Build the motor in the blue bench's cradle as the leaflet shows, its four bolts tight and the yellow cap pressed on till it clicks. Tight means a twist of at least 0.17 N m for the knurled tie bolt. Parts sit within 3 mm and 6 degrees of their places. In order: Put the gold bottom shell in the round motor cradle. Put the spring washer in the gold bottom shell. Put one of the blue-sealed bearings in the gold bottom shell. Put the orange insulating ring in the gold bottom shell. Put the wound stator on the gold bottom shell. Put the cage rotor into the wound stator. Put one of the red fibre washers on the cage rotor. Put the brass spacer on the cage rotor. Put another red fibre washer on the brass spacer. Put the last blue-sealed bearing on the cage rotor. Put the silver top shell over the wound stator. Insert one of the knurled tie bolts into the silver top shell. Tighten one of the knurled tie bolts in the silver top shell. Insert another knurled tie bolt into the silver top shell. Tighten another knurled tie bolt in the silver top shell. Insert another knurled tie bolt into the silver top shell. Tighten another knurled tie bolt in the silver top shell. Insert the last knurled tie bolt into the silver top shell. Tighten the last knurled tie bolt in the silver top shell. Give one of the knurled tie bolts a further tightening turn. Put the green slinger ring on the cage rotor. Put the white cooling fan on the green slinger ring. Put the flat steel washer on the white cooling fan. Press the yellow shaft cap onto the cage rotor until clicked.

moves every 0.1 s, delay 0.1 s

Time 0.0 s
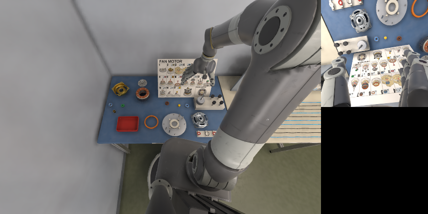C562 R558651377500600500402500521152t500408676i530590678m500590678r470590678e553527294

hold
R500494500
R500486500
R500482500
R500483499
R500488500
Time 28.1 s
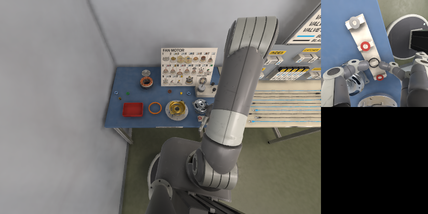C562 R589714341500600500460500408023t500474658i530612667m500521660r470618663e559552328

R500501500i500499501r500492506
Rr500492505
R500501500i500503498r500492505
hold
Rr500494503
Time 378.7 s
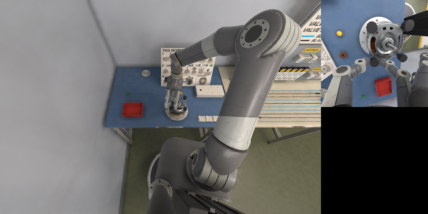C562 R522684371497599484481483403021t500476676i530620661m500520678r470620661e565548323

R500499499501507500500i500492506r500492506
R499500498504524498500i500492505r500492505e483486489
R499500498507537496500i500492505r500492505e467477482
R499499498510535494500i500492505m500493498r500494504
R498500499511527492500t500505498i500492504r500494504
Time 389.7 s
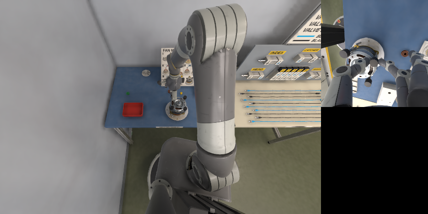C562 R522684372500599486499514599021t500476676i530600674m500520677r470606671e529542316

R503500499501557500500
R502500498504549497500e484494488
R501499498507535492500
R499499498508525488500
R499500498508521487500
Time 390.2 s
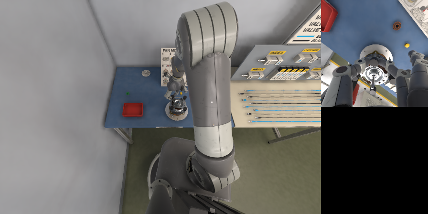C562 R522685371496600496580506560021t500476676i530600674m500520678r470606671e522540311

R499500499507524487500
R499500500504537489500
R500501501501549493500
R501501502500555497500
R502501502499557498500
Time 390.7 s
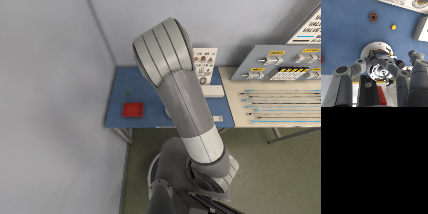C562 R522684371515599500599485500020t500476675i530600674m500520678r470606671e502544304

R502501502499557499500
R502501501500557500500
R503501500500556500500
R502501500499556500500
R502501500499557500500
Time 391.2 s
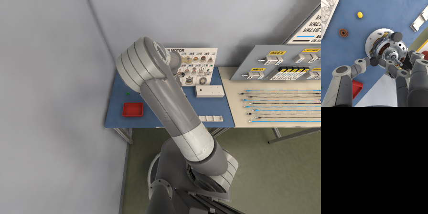C562 R522684371508599486546484413020t500476675i530600674m500520678r470606671e491555307

R502501499499551500500
R502501499500530501500
R501501499500510501500
hold
hold
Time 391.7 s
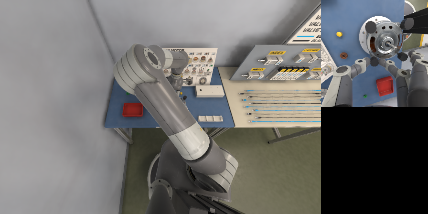C562 R522684371496599484478484404020t500477675i530600674m500520678r470606671e487561310

R500501499499499500500t500503499m500496498
R500501499500495500500t500501500m500499500
R500501499500477500500t500499500m500501500
R500500499500458500500t500497500m500502500
R499500499500449500500t500497500m500503500
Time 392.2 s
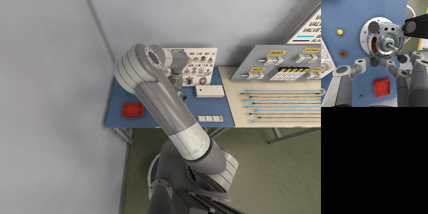C562 R522684371498599484486484402021t500477675i530600674m500521678r470606671e488560309

R498500499500447500500
R498500499500447500500
R499500499500447500500
R500499499500448499500i500502499m500501500r500501499
R500499500500448500500i500506497r500504497
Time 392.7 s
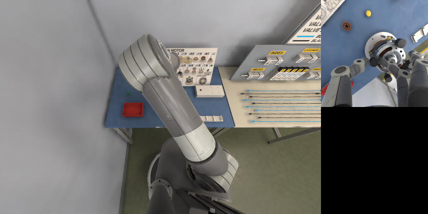C562 R522685371513599490580483442028t500473676i530600674m500524678r470606671e494551306

R500500499500448500500t500501500
R500500499500450501500i500510494r500508495
R501500499499460506500i500510493r500508494
R502499501496470511500
R504499502495474513500t500499500i500509493r500505496
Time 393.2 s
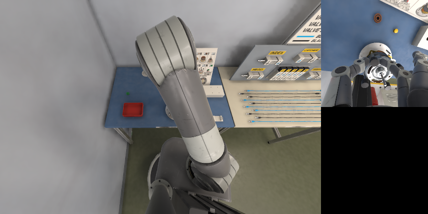C562 R522685371513599503594487530028t500473676i530610668m500525678r470615665e507542304

R503500502493471513500i500509493r500506495
R501500501491465512500r500505496
R501500502491466510500r500506495
R501500502495481506500i500503498r500506495
R500501500498495502500i500503498
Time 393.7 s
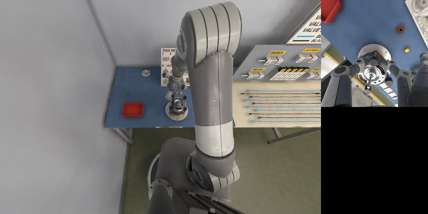C562 R523685371494600493565509575029t500473676i530621660m500525678r470618663e526541314

R499500499
Rr500501499
Rt500505500i500500499m500495500r500501498
hold
R500500500500501500500
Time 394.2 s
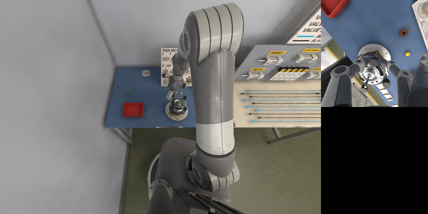C562 R523685371492599489557514581029t500472676i530624657m500525678r470623658e528541315

Rt500501499i500502498m500498499r500503497
R501500501500501500500t500503498i500500499m500494497r500501500
R501500500500502500500i500497502r500497502
Rt500506499i500495504m500494499r500495504
Rt500506499i500497502m500495499r500492506
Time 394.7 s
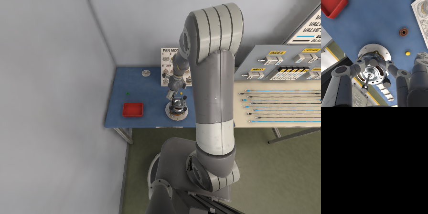C562 R523685371492599489558514580021t500475675i530616665m500519677r470619662e528541315

R500499500501506499500i500499500r500492506
R500500499505521495500
R499499498508533491500i500502498r500496503
R498499498509533489500
R498500499507529487500r500499500
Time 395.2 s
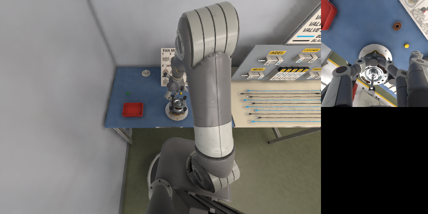C562 R523685371497600497580505560020t500475676i530606671m500519677r470610669e522539311

R498500500506526486500r500502499
R498500500504532489500r500502499
R499500501501543494500i500506496r500498501
R501500502500550498500m500494498r500499500
R501501502500552499500
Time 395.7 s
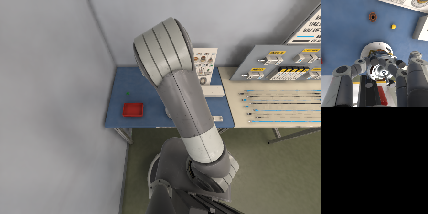C562 R522684371516599500599484500020t500476676i530605672m500520678r470609669e502544304

R502501501500553499500
R502501501499553500500e482521508
R502501501499552500500
R503500501499552500500
R503500500500553500500
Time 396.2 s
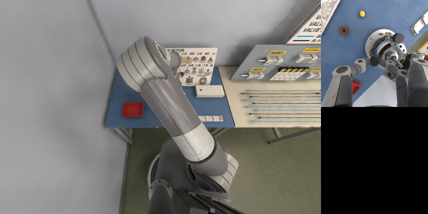C562 R522684371509599486553483417020t500476676i530608670m500520678r470604673e491555307

R503501500500553500500
R502501499499540500500
R501500499499519500500
hold
hold
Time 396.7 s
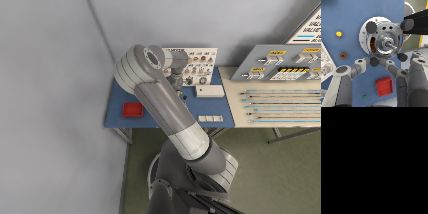C562 R522684371497599483479483404021t500476676i530608670m500520678r470604673e487561310

hold
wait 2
Rt500502500i500501499m500497499r500504498
R500500499500496500500t500501500i500501500m500500501r500501500
R500500499500476500500t500498500m500502500
R499501499500455500500t500497500i500502499m500503500
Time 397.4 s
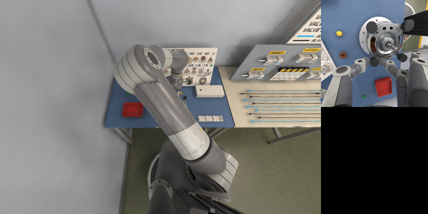C562 R522684371498599483486483402022t500475676i530607671m500521679r470605672e487561309

R499501499500445500500i500501500
R499500500500443500500m500503500r500502499
R499499500500443500500t500499500i500501499r500504498
R499499499500443500500i500504498r500506496
R500499499500444500500t500500499i500511492r500509494
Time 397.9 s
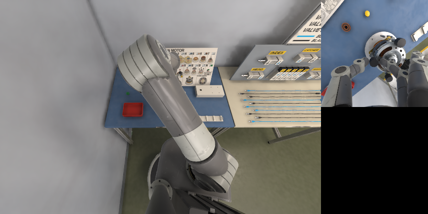C562 R522684371513599489578483440029t500472676i530607671m500525678r470605672e493553306

R500500499501444500500i500509493r500514490
R501500499501444502500i500508494r500511492
R501499499499447505500i500508493
R502499500496460509500t500500501i500507494r500505495e537486509
R503500501494472512500i500504496r500505495
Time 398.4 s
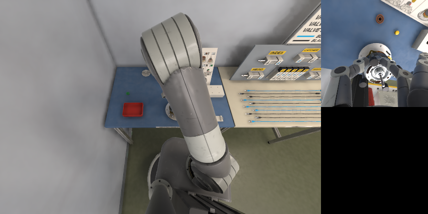C562 R522684371511599504592489537029t500473675i530620661m500525678r470617663e507542304

R502501503492478514500i500505496
R502500502491478514500r500507493e534504522
R501500502492467510500
R499501501495454505500
R498501501498446502500
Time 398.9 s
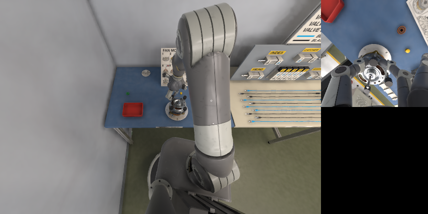C562 R522685371493599491564512576029t500472676i530624657m500525678r470618663e524541313

R499500501499444500500
R499499500500444500500
R498500499500443500500
R498500498500444500500
R498500499500444500500
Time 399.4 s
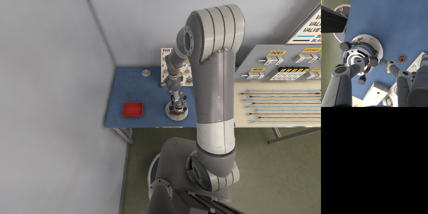C562 R522685372505599487464514592029t500472676i530625657m500525678r470619662e528542316

R499500499500444500500
R499500498500444499500e503494493
R499500497501444499500
R499499498501444500500
R501499498500444500500
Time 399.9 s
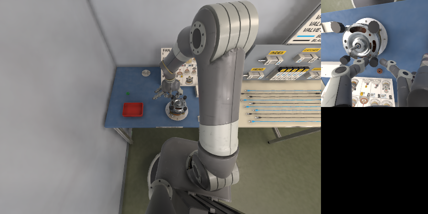C562 R521685371514599500401514501029t500472676i530625657m500525678r470619662e532539313

R502500498500445500500
R501500499500463500500
R500500499500486500500
hold
hold
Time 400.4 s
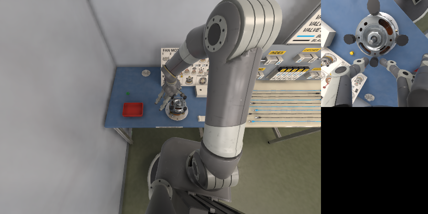C562 R522685370511599509422514439029t500472676i530625657m500525678r470619662e538537311

R500500500500502500500t500503500m500497500
Rt500506500m500494500
R500500500500501500500
R500500500500501500500t500501500m500494500
R500500500500501500500t500506498i500498502m500492497r500505496
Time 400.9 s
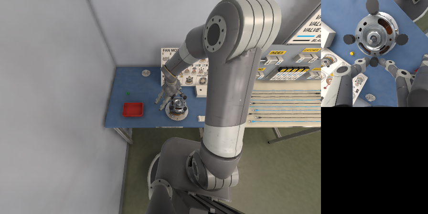C562 R522685370511599508421514441022t500476677i530625657m500521679r470619662e538537311

R500500500500501500500t500514494i500495505m500480491r500502498
R500500500500502500500t500521491i500493506m500471485r500497502
Ri500492507r500493505
Rt500522491i500492506m500470485r500494505
R500499500500504500500i500492506r500497502
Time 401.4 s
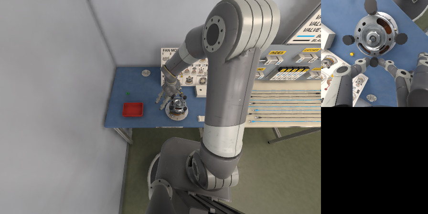C562 R522685370511599508419514442018t500477676i530618663m500519678r470613667e538537311

R500499501500523500500i500492506r500499500
R500499501500543500500i500492505r500499501
R499499502500554500500i500495503r500495503
R500499502500557499500
R500499502500557499500i500496502r500497502e484506505
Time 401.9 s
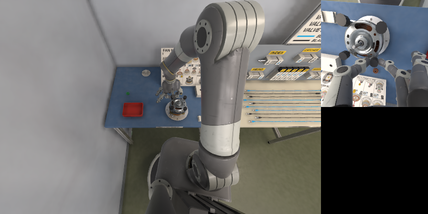C562 R522685371513599499401513505018t500477676i530606671m500519678r470607671e534539313

R501499502500553500500i500495503r500497501
R501499501500533500500
R500499501500511500500i500496502r500498501
R500499500501502499500i500498501r500495502
hold
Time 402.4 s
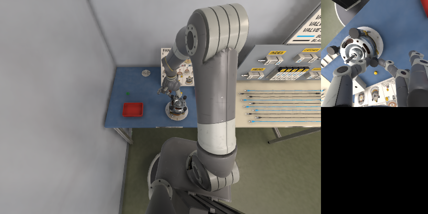C562 R522685371510599491422514562018t500477676i530600674m500519678r470602673e529541315

Ri500498501
Rr500496502
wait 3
R500498501
hold
hold
R501498501500524500500
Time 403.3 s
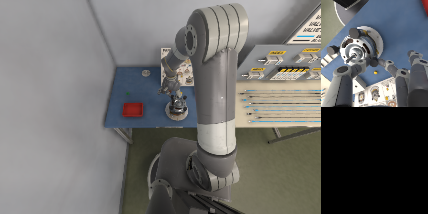C562 R522685371511599492422514561018t500477676i530598675m500519678r470595677e529541315

R501498502500544500500
R501498501500533500500
hold
hold
hold
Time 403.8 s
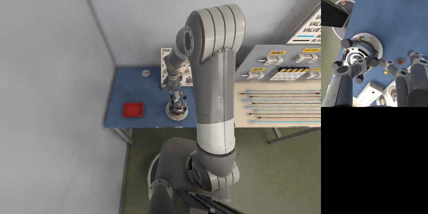C562 R522685371506599488454513588018t500477676i530598675m500519678r470595677e528542316

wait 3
R500497500
hold
hold
R500497500499515500500
R501497501499527500500
R501497500500519499500
R500497500500507499500
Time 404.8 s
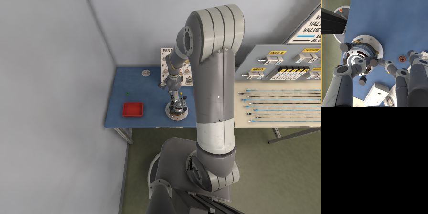C562 R522685371503599486472514595018t500477676i530598675m500519678r470595677e528542316

hold
hold
R500498500500514500500
R500498500500526500500
R498498500499519500500
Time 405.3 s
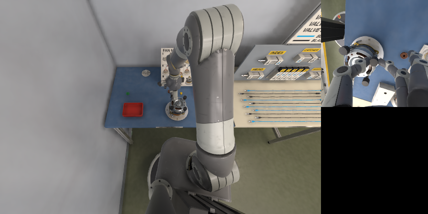C562 R523685372502599487485513598018t500477676i530598675m500518677r470595677e528542316

R497498500499507500500
hold
Ri500499500m500472487
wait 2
Rt500511496m500485495
Rt500499500m500499500
